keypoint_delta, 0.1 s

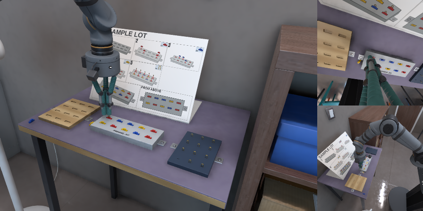R -158 395 701, 0 100 0, 82 0 57, 2. Base. Camera 441, 2 46 89, 100 -4 0

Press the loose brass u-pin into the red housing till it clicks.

R500505500504500503496500497
